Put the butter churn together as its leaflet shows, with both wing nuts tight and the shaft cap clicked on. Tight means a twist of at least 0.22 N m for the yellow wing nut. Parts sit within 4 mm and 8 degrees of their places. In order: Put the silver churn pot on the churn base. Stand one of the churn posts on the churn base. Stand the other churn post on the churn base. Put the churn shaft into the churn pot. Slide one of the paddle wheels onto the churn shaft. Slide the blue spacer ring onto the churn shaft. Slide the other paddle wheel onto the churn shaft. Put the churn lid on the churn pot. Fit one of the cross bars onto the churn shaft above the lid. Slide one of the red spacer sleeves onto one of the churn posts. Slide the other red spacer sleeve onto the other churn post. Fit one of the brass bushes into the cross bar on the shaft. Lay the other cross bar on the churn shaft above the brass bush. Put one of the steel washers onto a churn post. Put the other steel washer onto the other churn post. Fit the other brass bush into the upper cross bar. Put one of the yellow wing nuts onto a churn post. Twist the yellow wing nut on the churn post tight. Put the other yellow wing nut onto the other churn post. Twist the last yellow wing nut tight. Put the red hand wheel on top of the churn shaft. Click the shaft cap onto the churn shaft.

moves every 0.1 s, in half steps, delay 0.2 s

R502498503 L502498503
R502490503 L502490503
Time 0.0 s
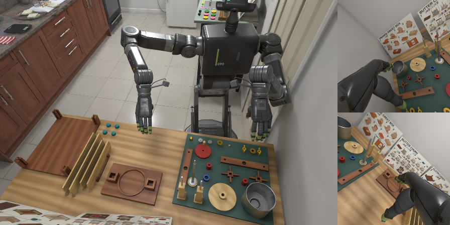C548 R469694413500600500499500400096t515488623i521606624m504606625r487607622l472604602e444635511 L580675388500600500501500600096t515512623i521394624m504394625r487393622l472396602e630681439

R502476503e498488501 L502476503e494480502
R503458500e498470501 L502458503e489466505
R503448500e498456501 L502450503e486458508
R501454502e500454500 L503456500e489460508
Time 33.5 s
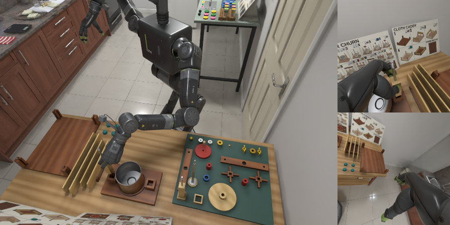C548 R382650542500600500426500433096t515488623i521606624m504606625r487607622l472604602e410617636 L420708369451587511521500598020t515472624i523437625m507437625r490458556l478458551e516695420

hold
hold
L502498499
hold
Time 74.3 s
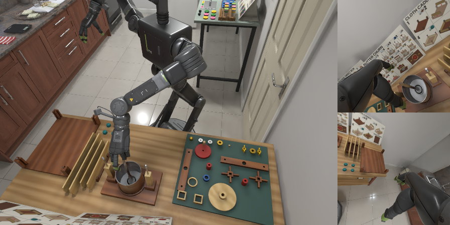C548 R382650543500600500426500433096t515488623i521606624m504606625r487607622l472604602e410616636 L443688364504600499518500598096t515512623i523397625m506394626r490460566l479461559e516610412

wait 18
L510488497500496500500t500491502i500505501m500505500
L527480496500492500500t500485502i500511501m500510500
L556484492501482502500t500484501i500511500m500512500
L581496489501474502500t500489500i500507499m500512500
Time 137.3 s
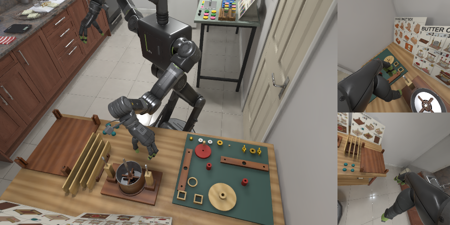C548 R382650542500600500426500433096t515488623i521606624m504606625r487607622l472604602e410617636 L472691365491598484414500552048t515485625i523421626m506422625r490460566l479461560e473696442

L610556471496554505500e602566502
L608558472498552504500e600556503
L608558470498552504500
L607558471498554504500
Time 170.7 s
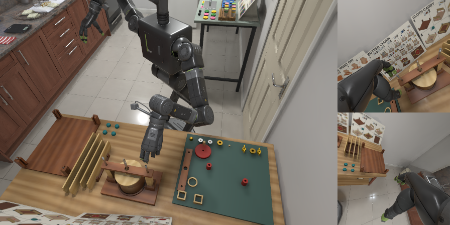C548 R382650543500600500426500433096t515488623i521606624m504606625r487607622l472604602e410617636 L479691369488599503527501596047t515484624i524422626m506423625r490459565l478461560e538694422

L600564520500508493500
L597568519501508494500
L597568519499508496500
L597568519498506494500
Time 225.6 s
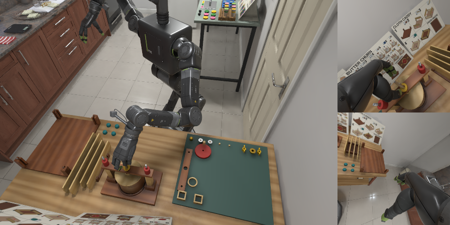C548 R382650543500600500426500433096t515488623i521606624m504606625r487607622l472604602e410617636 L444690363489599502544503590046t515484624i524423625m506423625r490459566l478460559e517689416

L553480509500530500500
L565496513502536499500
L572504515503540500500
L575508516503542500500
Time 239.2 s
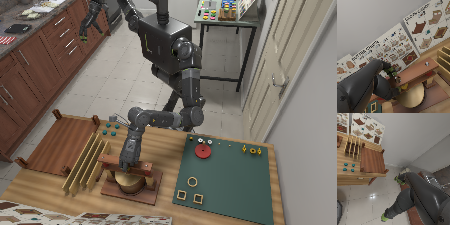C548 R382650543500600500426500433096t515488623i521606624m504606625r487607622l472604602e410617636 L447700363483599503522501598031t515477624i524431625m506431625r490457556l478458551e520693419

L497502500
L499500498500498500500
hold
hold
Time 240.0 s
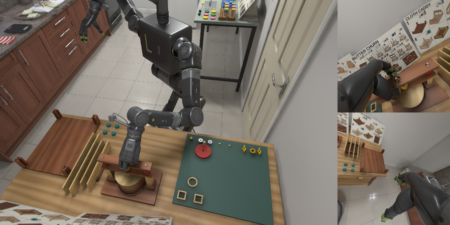C548 R382650542500600500426500433096t515488623i521606624m504606625r487607622l472604602e410617636 L447698363483599503521501598031t515477624i524431625m506430625r490457556l478458551e519692418

L502460499
L500466500
L500478500
hold
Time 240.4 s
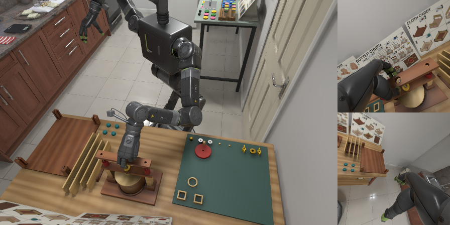C548 R382650543500600500426500433096t515488623i521606624m504606625r487607622l472604602e410617636 L447691363483599503521501598031t515477624i524431625m506430625r490457556l478458551e517689416

hold
hold
L499500498
L499506498503500500500
L499510498
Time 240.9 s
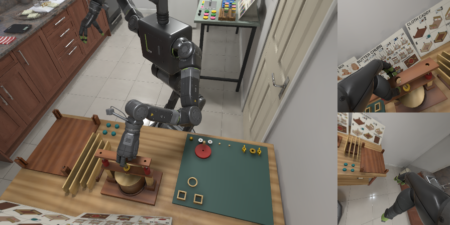C548 R382650543500600500426500433096t515488623i521606624m504606625r487607622l472604602e410617636 L447690363483599503521501598031t515477624i524431625m506430625r490457556l478458551e517688416

L502510499503500500500
L502510499
L500510500
L500512500
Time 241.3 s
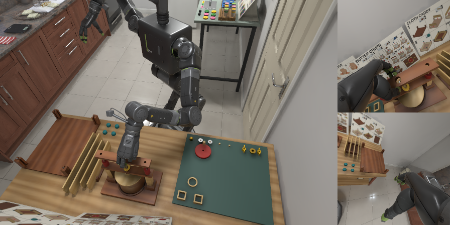C548 R382650543500600500426500433096t515488623i521606624m504606625r487607622l472604602e410617636 L447692363483598504521499598031t515477624i524431625m506430625r490457556l478458551e517689416

L500512500
L500510500
L500510500
L500510500
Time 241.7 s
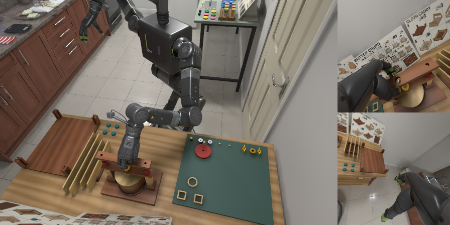C548 R382650543500600500426500433096t515488623i521606624m504606625r487607622l472604602e410617636 L446695363483598504521499598031t515477624i524431625m506430625r490457556l478458551e518690417

L502512499
L502510499
L502510499
L500510500
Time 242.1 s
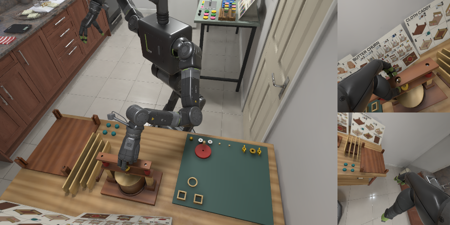C548 R382650543500600500426500433096t515488623i521606624m504606625r487607622l472604602e410617636 L447698363483598504521499598031t515477624i524431625m506430625r490457556l478458551e518692418

L500512500
L500512500
L500510500
L500510500
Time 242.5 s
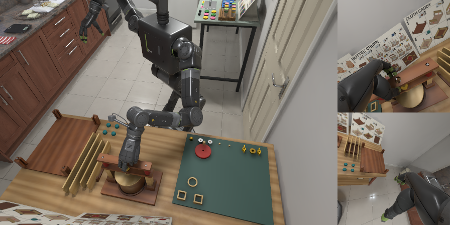C548 R382650543500600500426500433096t515488623i521606624m504606625r487607622l472604602e410617636 L447700363483598504521499598031t515477624i524431625m506431625r490457556l478458551e519693418

L500510500
L500512500
L500512500
L500512500
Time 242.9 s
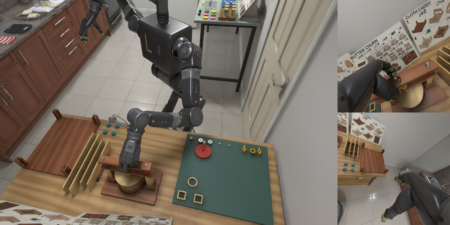C548 R382650543500600500426500433096t515488623i521606624m504606625r487607622l472604602e410617636 L446702363483598504521500598031t515477624i524431625m506431624r490457556l478458551e519693419

L502498499
hold
hold
hold
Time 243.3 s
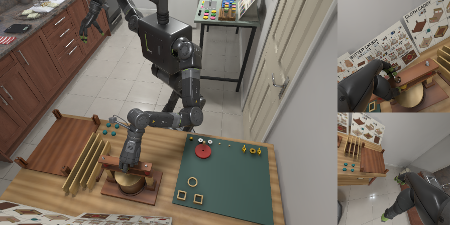C548 R382650543500600500426500433096t515488623i521606624m504606625r487607622l472604602e410617636 L446702363483598504521499598031t515477624i524431625m506431625r490457556l478458551e519694419

hold
hold
hold
L502500499500498500500
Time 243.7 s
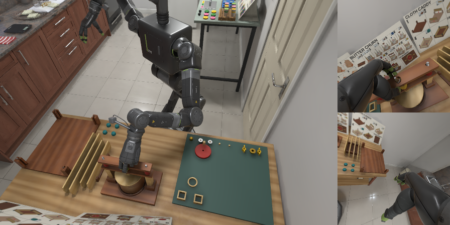C548 R382650543500600500426500433096t515488623i521606624m504606625r487607622l472604602e410617636 L447702363483598504521499598031t515477624i524431625m506431625r490457556l478458551e519693419

L502502499
L501502502
L500502503
L498502504
L497502500
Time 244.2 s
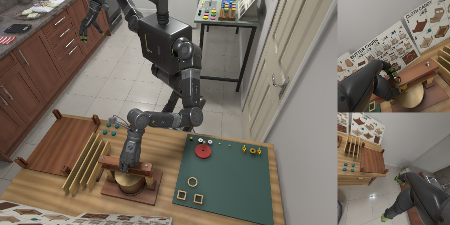C548 R382650543500600500426500433096t515488623i521606624m504606625r487607622l472604602e410617636 L447702363483598504520499598031t515477624i524431625m506430625r490457556l478458551e520694419

L498502497500502500500
L499502496
L502502496500502500500
L503502498500502500500
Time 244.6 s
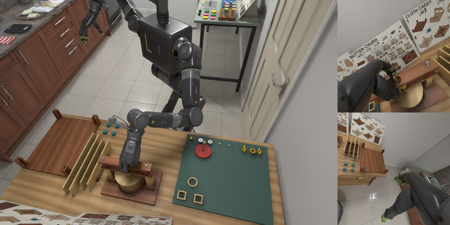C548 R382650543500600500426500433096t515488623i521606624m504606625r487607622l472604602e410617636 L446703363483598504521499598031t515477624i524431625m506431625r490457556l478458551e519694419

L504500499
L504500502
L502500503
L500502503
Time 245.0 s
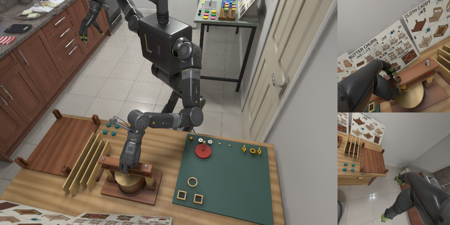C548 R382650543500600500426500433096t515488623i521606624m504606625r487607622l472604602e410617636 L447704363483598504522499598031t515477624i524431625m506431625r490457556l478458551e520694420

L500502500
L499502498501498502500
L499502498
hold
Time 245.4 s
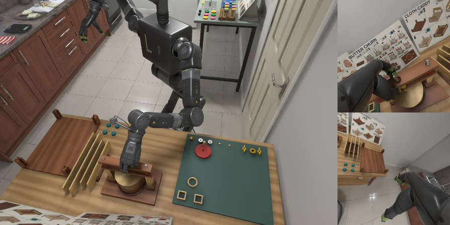C548 R382650543500600500426500433096t515488623i521606624m504606625r487607622l472604602e410617636 L447704363482598504521499598031t515477624i524431625m506431625r490457556l478458551e520694420

hold
Lt501490498i499505499m500504499
Lt500499500i500501500m500501500
Lt500501500i500499500m500499500
Lt500501500i500498500m500498500
Lt500501500i500498500m500498500
Lt500502500i500497500m500497500
Lt500506500i500495500m500495500r500502502l500501502
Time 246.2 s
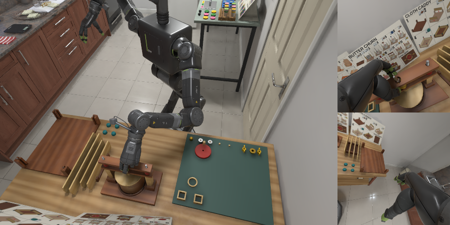C548 R382650543500600500426500433096t515488623i521606624m504606625r487607622l472604602e410617636 L447704363482598505521499598035t515479624i524429625m507429625r490457556l478458551e520695420

Lt500505500i500495500r500502506l501503503
Lt500503500m500497500r500500505l501502505
Lr500500503l500501503
Lr500500502l500500502
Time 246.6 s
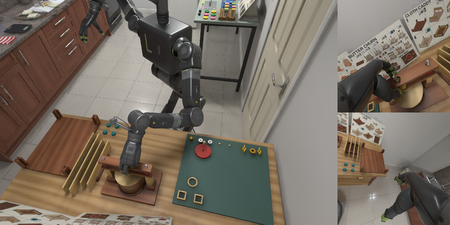C548 R382650543500600500426500433096t515488623i521606624m504606625r487607622l472604602e410617636 L446704363482598505521499598045t515484624i524423625m507424625r490459561l479461554e520695420

Lr500500502l500500502
Lr500500502
Lr500500502
L500492500r500500502l500500502
L500478500
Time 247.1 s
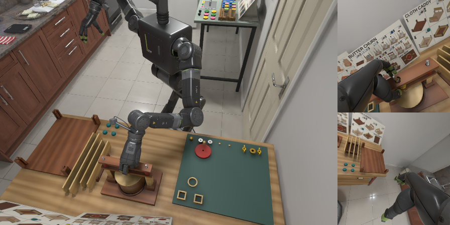C548 R382650543500600500426500433096t515488623i521606624m504606625r487607622l472604602e410617636 L446704363482598505521499598046t515484624i524423625m507423625r490459564l478461557e520695420

L500458500r500501502
L502440499l501500501
L502434499
L499444498
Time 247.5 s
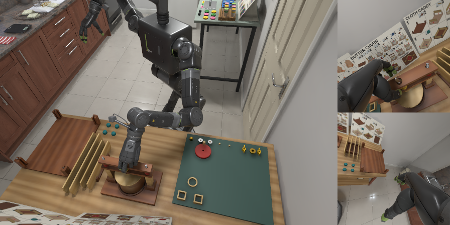C548 R382650543500600500426500433096t515488623i521606624m504606625r487607622l472604602e410617636 L446697363482598505521499598046t515484624i524423625m507423625r490460566l478461559e518692418

L499462498
L500482500
hold
hold
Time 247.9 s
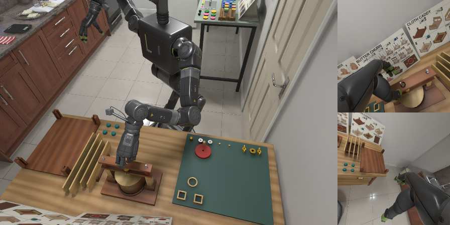C548 R382650543500600500426500433096t515488623i521606624m504606625r487607622l472604602e410617636 L446689363482598505521499598046t515484624i524423625m507423625r490460566l479461559e516688416

hold
Li500498500
Lt500506501i498492501m499509496
Lt500516501i495482501m498522482
Lt501522500i494480500m499530464
Lt500522498i494483498m501523460
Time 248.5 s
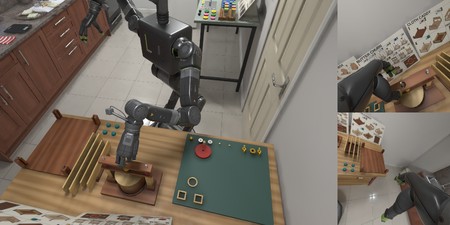C548 R382650543500600500426500433096t515488623i521606624m504606625r487607622l472604602e410617636 L446689363482598505521499598051t514490625i522414626m505434619r490460566l479461559e516688416

Li496488497m501511469
hold
Lm500500494
Lt501501500m500500498
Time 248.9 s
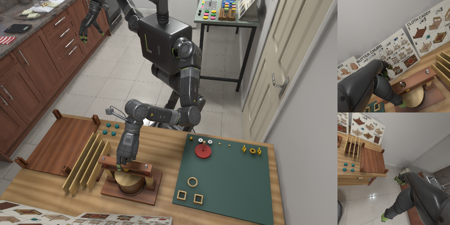C548 R382650543500600500426500433096t515488623i521606624m504606625r487607622l472604602e410617636 L446689363482598505521499598071t514512623i516395624m506457576r490460566l479461559e516688416

hold
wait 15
L517498507499498498500t500493502i500512502
L538498515499494498500t500487501i500517499
L567500526499490496500t500487501i500516496
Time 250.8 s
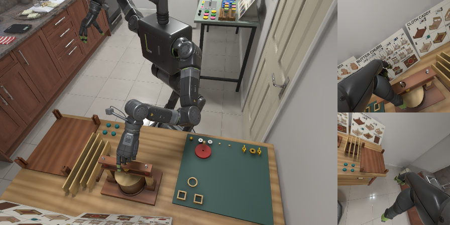C548 R382650543500600500426500433096t515488623i521606624m504606625r487607622l472604602e410617636 L447689363482598504520499598069t515511623i515397624m506457575r490460566l479461559e517688416

L589500535499488496500t500490500i500512489
L605500541499488496500i501512485
L606500542499486496500t500498498i501511488
L606512542501486494500t500495493i501508493e602502523
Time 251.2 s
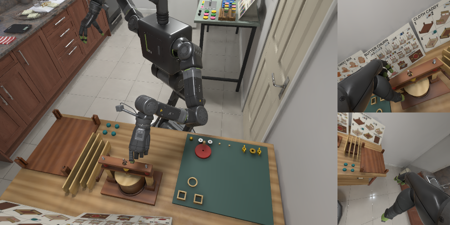C548 R382650543500600500426500433096t515488623i521606624m504606625r487607622l472604602e410617636 L463689369484599502513500599044t515497625i516419614m506457575r490460566l479461559e529692418

L602526543501486494500t500489486i500502498e626480526
L598542541503486493500t500489483i500502499e633476536
L593550542501486494500t501490488i500501500
L591554541501488494500t500498500i500503500
